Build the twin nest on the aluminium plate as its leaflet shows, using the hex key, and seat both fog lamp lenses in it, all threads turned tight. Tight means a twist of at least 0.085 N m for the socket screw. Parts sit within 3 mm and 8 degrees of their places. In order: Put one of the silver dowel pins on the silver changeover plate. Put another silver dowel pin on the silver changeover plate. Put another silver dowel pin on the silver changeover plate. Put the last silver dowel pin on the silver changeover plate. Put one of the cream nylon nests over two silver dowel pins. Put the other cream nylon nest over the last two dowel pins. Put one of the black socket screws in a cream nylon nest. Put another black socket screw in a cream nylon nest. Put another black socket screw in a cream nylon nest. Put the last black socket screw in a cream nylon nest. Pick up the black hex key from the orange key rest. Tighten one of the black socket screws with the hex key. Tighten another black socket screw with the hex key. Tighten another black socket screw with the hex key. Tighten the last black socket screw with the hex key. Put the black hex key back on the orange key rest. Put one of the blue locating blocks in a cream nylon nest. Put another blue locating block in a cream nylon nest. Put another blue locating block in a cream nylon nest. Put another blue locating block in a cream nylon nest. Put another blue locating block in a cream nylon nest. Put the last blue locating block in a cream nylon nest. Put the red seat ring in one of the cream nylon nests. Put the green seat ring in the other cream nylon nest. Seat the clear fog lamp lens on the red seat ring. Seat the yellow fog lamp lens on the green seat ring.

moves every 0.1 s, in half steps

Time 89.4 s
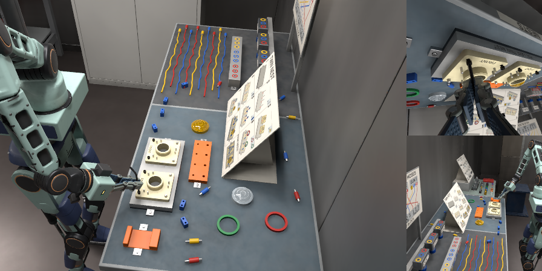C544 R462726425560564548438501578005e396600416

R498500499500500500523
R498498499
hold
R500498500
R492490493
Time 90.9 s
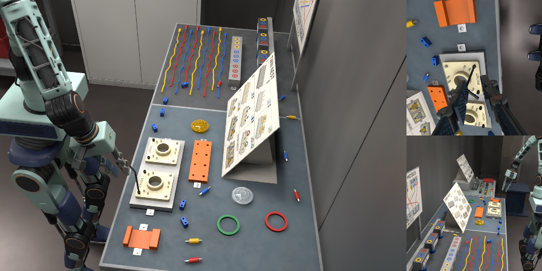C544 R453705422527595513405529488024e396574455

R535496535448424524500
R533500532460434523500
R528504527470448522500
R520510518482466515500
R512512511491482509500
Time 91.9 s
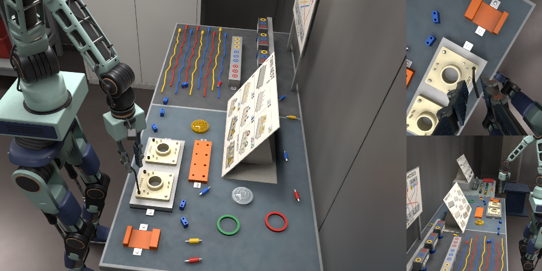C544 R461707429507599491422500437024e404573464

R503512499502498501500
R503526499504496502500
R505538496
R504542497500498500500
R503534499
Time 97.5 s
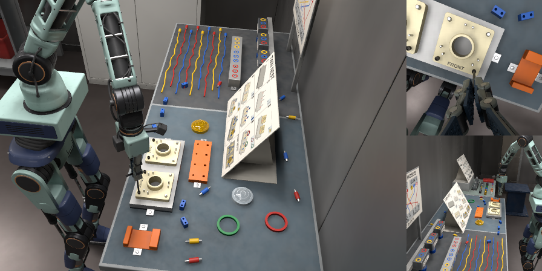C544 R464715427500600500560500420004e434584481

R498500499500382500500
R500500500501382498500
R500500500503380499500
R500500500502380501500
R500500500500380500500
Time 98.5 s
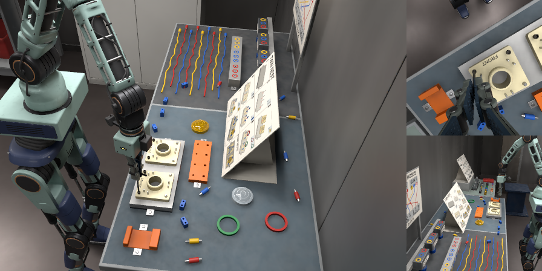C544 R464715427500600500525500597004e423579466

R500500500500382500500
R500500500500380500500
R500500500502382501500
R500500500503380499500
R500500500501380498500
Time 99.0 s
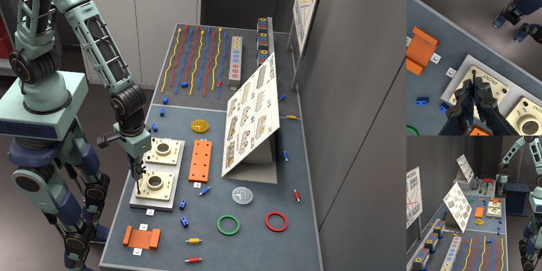C544 R463715427500600500424500565004e418578460

R500500500501382498500
R500500500500380500500
R500500500500390500500e492502486
R500500500501404498500
R501500503501440498500
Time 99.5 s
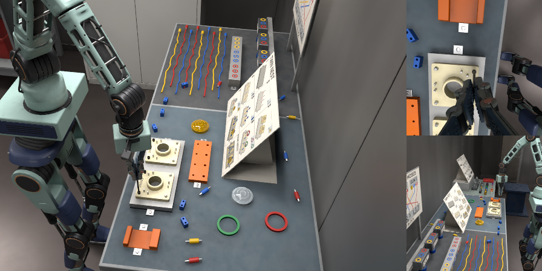C544 R464715427500600500405500468004e415578456

R500500500500480500500
hold
hold
R500502500500500500500
hold
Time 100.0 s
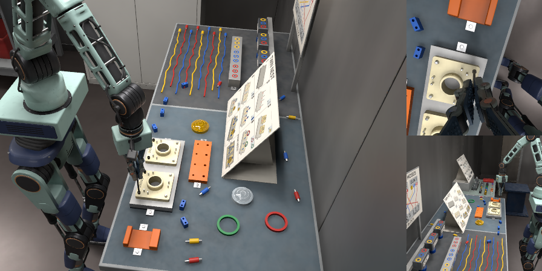C544 R464715427500600500409500459004e415579455

R499504502
R499506502
R500508500
R500510500500504500500
R500508500500526500500
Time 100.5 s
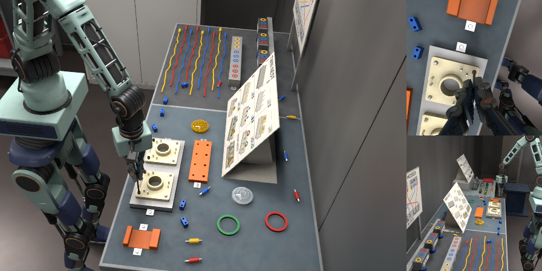C544 R464717427500600500408500460004e416579455

R500504500500554500500
R500502500500582500500
R500502500500604500500
R500502500499616502500
R500504500499618502500
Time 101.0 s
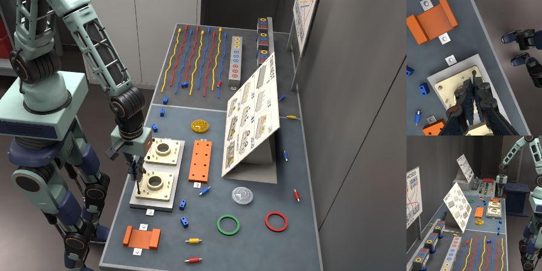C544 R464717427500600500407500538004e419579459

R500504500499616502500
R500504500500616500500
R500504500500616500500
R500504500499618502500
R500504500499616502500
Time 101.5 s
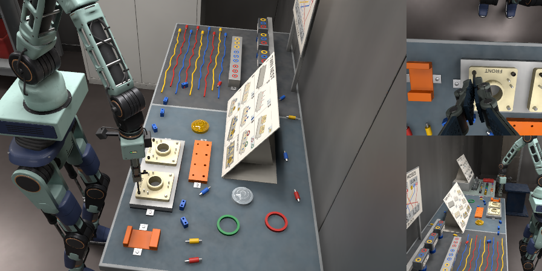C544 R464717427500600500490500600004e423580464

R500504500499616502500
R500504500498616499500
R500504500497618501500e524508531
R500504500499618502500
R500504500500614500500
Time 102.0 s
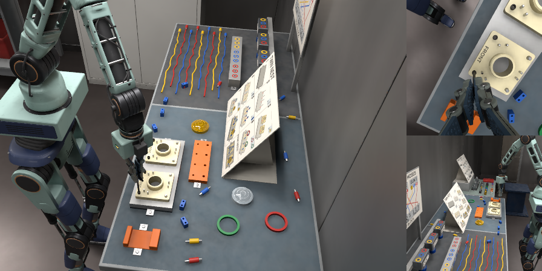C544 R464717427500600500584500555004e428581471

R500504500498616499500
R500502500497616501500
R500502500499618502500
R500502500500616500500e533516536
R500502500498614499500
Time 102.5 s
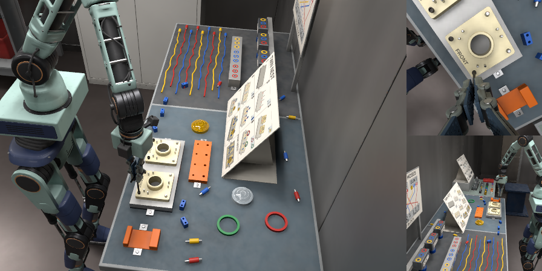C544 R463718427501600501587500451004e435584479

R500502500497614501500
R500502500499616502500
R500502500499614502500
R502502501499594502500
R502502501497570501500
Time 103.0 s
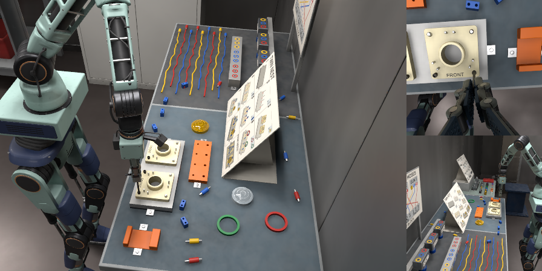C544 R463718427500600501504501400004e442589488

R500502500498538499500
R500502500500514500500
hold
hold
R500492500500494500500
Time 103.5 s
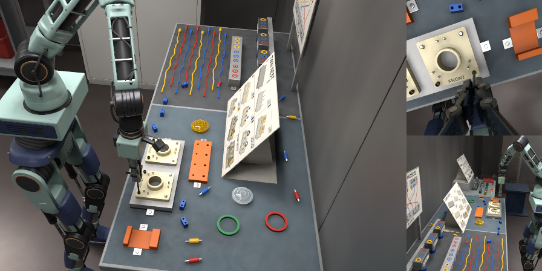C544 R463718427500600500486500401004e444591490

R500482500500484500500
R500484500501452498500
R500494500500418500500
R499500497500396500500
R500500500502386501500
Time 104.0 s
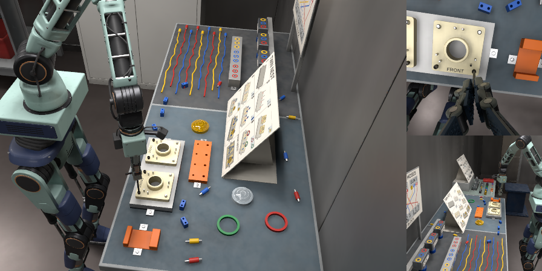C544 R464715427500600500540500408004e437586486

R500500500502382501500
R500500500500382500500
R500500500503380499500
R500500500502382501500
R500500500500382500500
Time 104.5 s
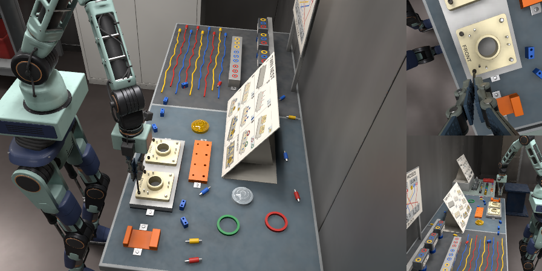C544 R464715427500600500600500497004e430581476

R500500500501382498500
R497500501503380499500e481494476
R498500499502380501500
R502500501502382501500
R502500501500382500500
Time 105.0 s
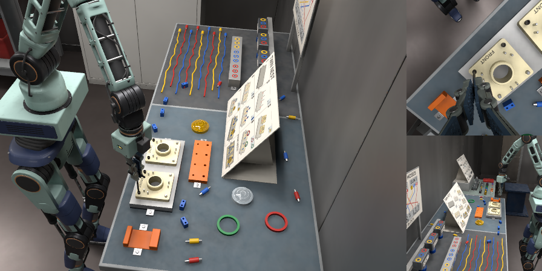C544 R464715427500600500547500588004e425579469

R500500500500380500500
R500500500500380500500
R500500500503382499500
R500500500503384499500
R500500500500382500500
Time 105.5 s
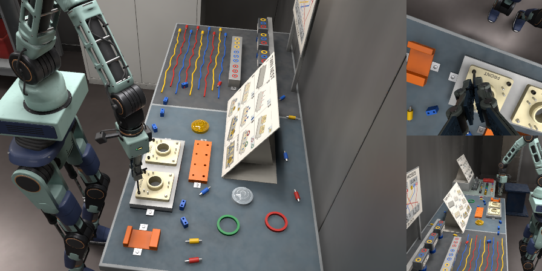C544 R464715427500600500441500581004e420579463

R500500500500380500500
R500500500500380500500
R500500500503384499500
R500500500503388499500
R500500500501404498500
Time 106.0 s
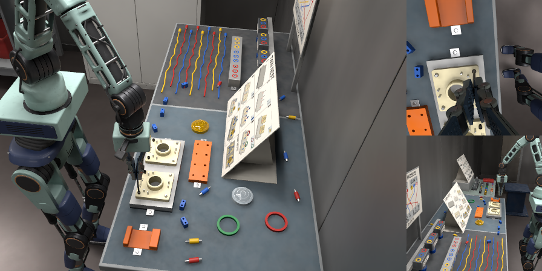C544 R464715427500600500401500484004e416579457

R500500500500442500500
hold
hold
R500500500500500500500
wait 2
R499502502
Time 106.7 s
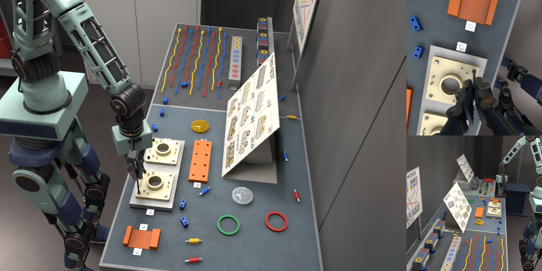C544 R464715427500600500409500459004e415579456

R499504502
R499506502
R500508500
R500510500
R500510500500504500500
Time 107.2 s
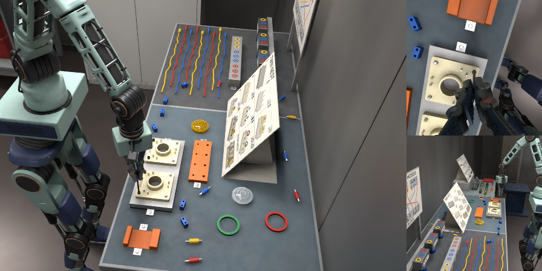C544 R464717427500600500409500459004e416579455

R499508502500526500500e512502507
R499504502500554500500e515502515
R499506502500584500500
R500506500500606500500
R502506501500616500500
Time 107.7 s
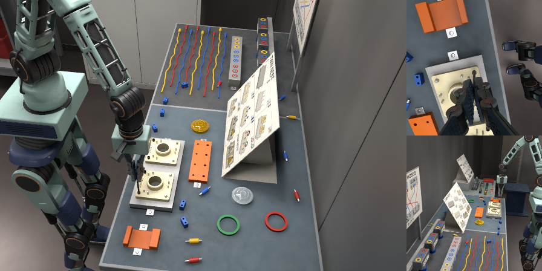C544 R463717427501600500401501517004e419579459

R502506501501616503500
R502506501499618502500
R500506500500618500500
R500506500500618500500
R500506500500618500500
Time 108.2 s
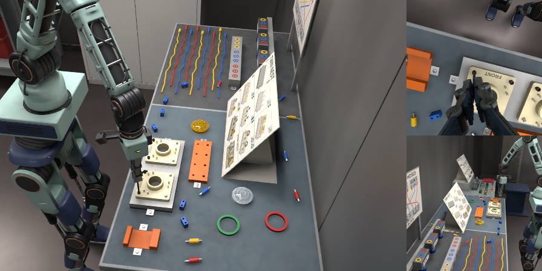C544 R464717427500600500468500595004e423580464

R500506500499618502500
R500506500497618501500
R500506500499616502500
R500506500500616500500e527510531
R500506500498618499500
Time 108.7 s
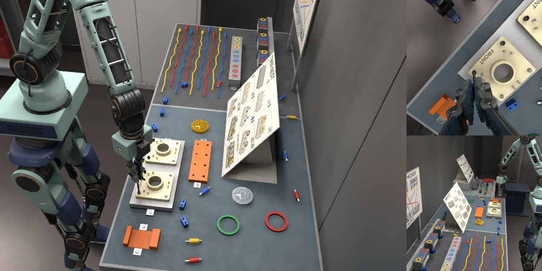C544 R464718427500600501569499572004e429581471

R500506500497618501500
R500506500499618502500
R500506500500618500500
R500506500497616501500
R500504500497616501500
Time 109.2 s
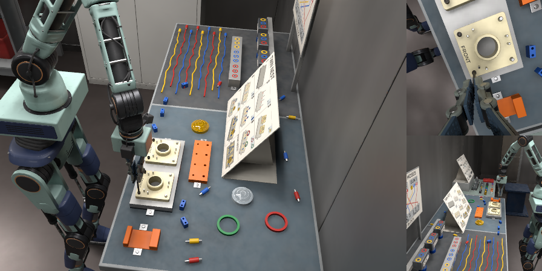C544 R463718427500600500596500472004e435584479

R500504500499618502500
R500504500500616500500
R500504500497618501500
R502504501497614501500e538530544
R502504501499596502500
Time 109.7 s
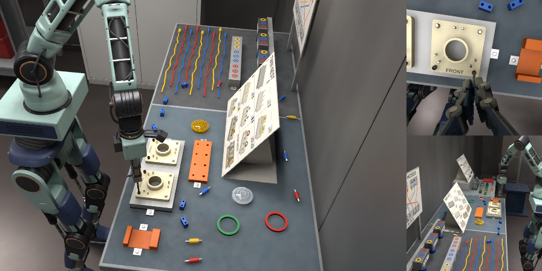C544 R463718427500600500520500402004e442590489

R502504501500570500500
R500504500500540500500
hold
hold
R502492501500498500500
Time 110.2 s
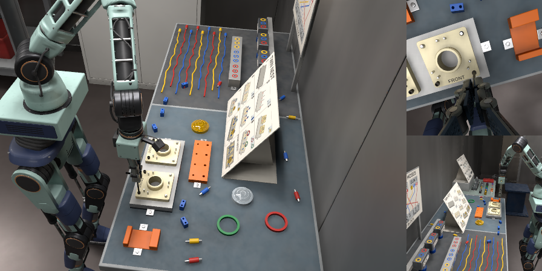C544 R463718427500600500487500401004e445592492

R502484501500488500500
R500484500500454500500
R498494499500418500500
R500500500500394500500
R500502500502386501500
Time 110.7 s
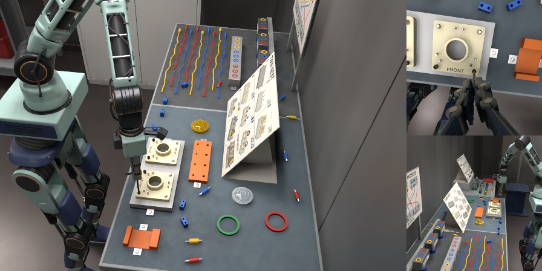C544 R463716427500600500540500408004e439587488

R500500500502382501500
R500500500503380499500
R500500500501380498500e473484469
R500500500500380500500
R500500500500384500500
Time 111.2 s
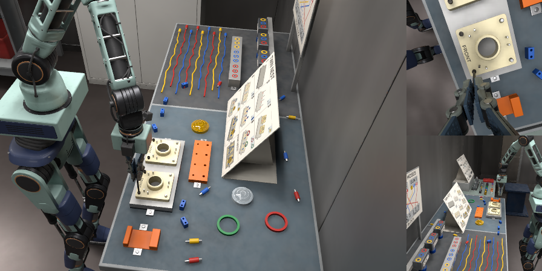C544 R463716427500600500600500497004e432582479

R500500500502384501500
R500500500502380501500
R500500500502380501500
R500500500503382499500
R500500500501382498500
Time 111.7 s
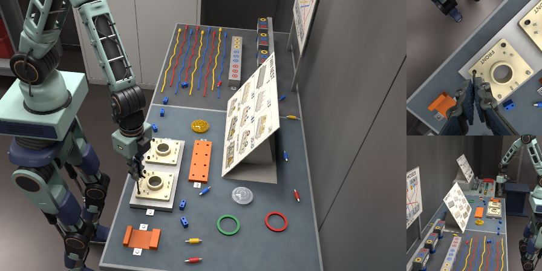C544 R463716427500600500547500588004e426580470

R500500500501380498500
R500500500500380500500
R500500500500380500500
R500500500502380501500
R500500500502382501500e488500484
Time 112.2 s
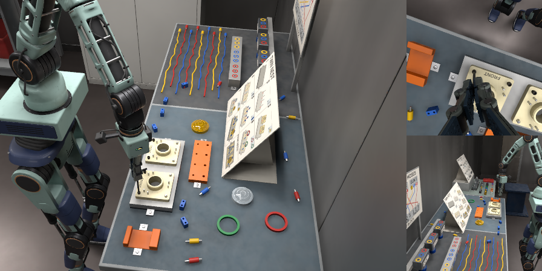C544 R463716427500600500441500581004e421579464

R500500500501380498500
R500500500501382498500
R500500500500382500500
R500500500500390500500
R500500500500404500500
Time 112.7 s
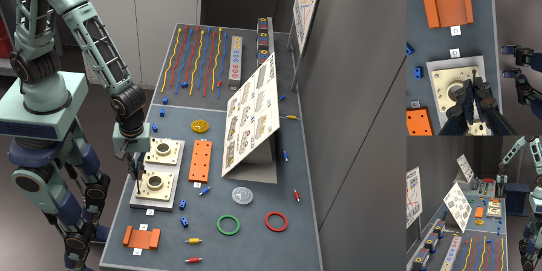C544 R464716427500600500401500485004e417579459

R500500500501440498500
hold
R499500502502496501500
hold
hold
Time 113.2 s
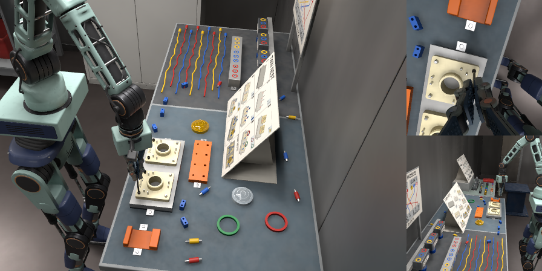C544 R463716427500600500409500459004e416579457

R500502500
R499502502
R499504502
R500506500
R500510500
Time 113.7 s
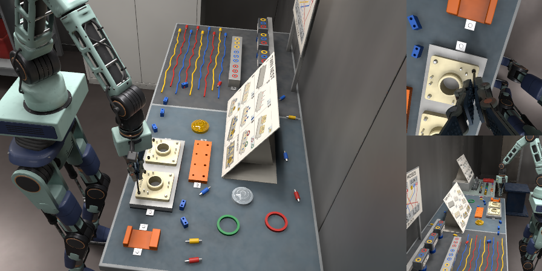C544 R463717427500600501409500459004e416579457

R500510500500504500500
R500512500498526499500
R500512500498554499500
R500512500499584502500
R500512500499606502500
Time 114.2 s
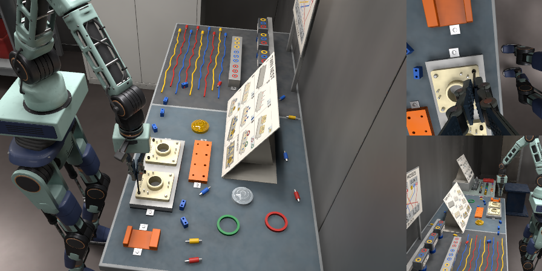C544 R464717427500600500400500505004e418579459

R500512500499614502500
R498512499497616501500e528504524
R498512499499618502500e528504524
R498512499499618502500e526506523
R498512499499616502500
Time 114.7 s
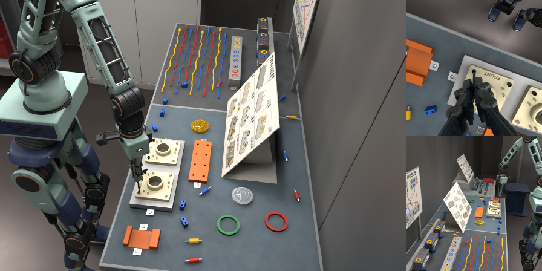C544 R464717427501600500459500591004e423579465

R497512501499616502500
R497512501499616502500
R497512501499618502500
R497512501501620503500
R497512501501618503500
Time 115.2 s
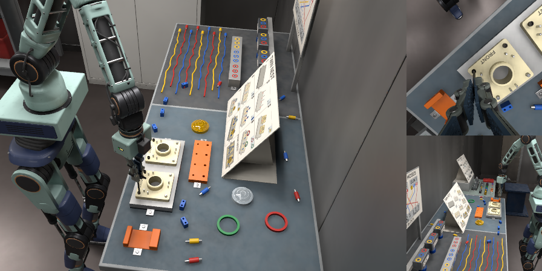C544 R464717427501600500561500579004e428581471

R496512503501618503500
R496512503499618502500e533516532
R496512503500618500500e536518534
R498512504502616501500e535520531
R498512504502618501500
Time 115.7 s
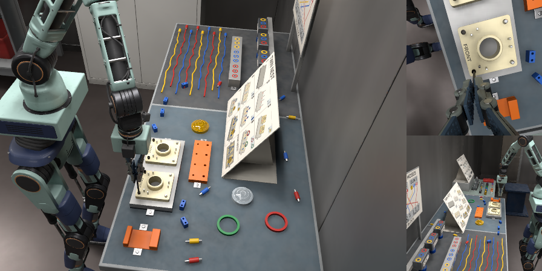C544 R463717427501600500598499482004e434584480

R500512504501616503500
R500512504502616501500
R501512503500616500500
R501512503500618500500
R501510503500614500500
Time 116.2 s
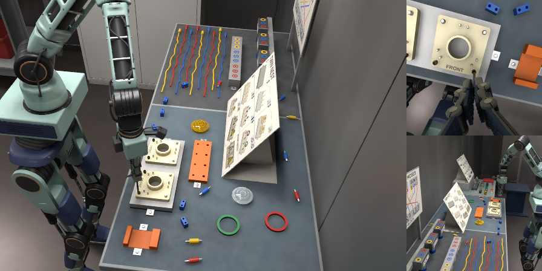C544 R463717427500600500531500405004e442589489

R501510503500598500500e534534533
R501510503500572500500
R501510503500542500500
hold
R502510501
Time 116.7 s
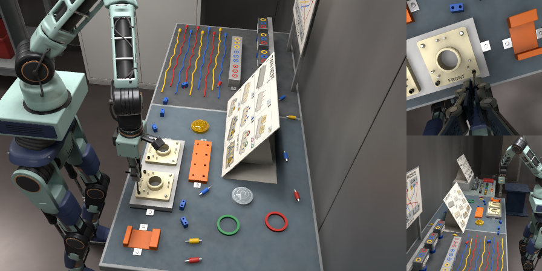C544 R463717427500600500487500401004e446594495

hold
R502508501
R502500501500496500500
R500490500500488500500
R500490500500462500500
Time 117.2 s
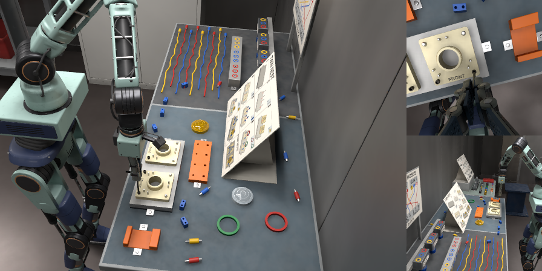C544 R463716427500600500494500400004e446593495

R499494502500432500500
R500500500502406501500
R498500499502390501500
R499500497503384499500
R500500500503380499500
